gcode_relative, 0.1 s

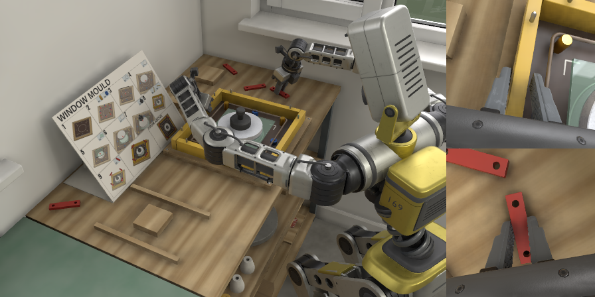R 651 -116 799, 33 5 -94, 16 -99 0, 19. L 664 209 833, 32 -55 -77, -86 -51 0, 26. Base. Camera -515 863 1773, 65 -40 -64, -54 -84 -2

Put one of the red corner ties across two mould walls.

T1 G91 G1 X-6.9 Y2.8 Z12.2 A0.0 B0.0 C-1.2 S0.5
T2 G91 G1 X-7.4 Y-4.2 Z12.8 A0.2 B-0.1 C1.2 S25.5
